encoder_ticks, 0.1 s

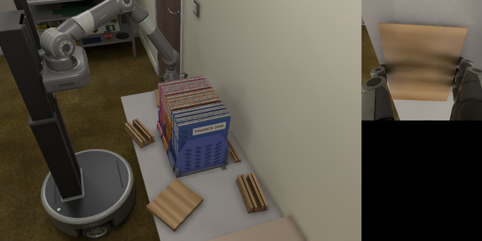R joints -32 72 -27 87 42 39 64, 622 125 18, 0 0 -100, -13 -99 0, 152, tips 0 -96 174, 30 91 178, 0 91 177, -30 91 177. Torso joints 867. Base. Camera 203 -1338 1181, 23 70 -67, 95 -30 1
1678,2872,1739,3040,2526,2490,2781,152,0,-96,174,30,91,178,0,91,177,-30,91,177,867,0,0,2048

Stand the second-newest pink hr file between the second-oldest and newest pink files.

1679,2874,1739,3040,2526,2491,2782,152,0,-99,172,30,94,176,0,94,176,-30,94,176,867,0,0,2048
